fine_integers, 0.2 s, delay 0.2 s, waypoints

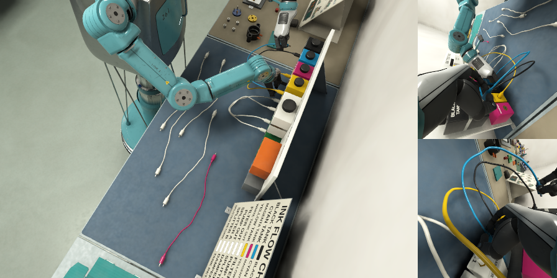R 565 1 53, 50 -16 -85, 10 99 -12, 8, tips 19 31 106, 19 62 108, 6 46 62. L 536 135 157, 42 -5 -90, 10 100 -1, 2, tips 19 -34 106, 19 -57 107, 7 -45 63. Base. Camera 494 -782 1088, -10 42 -90, 94 34 6
56459,52,5288,817,26007,-1959,765,1854,3124,10630,1861,6222,10750,615,4555,6233,53632,13506,15705,1292,26982,-361,154,1853,-3443,10628,1912,-5696,10723,651,-4499,6285,0,0,0

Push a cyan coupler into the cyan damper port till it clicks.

56448,63,5191,831,26049,-2016,40,1769,3380,10635,1857,5577,10765,615,4355,7433,53610,13527,15716,1086,27054,-361,0,1941,-4119,10359,2027,-4909,10151,652,-4407,6318,-60,5,1
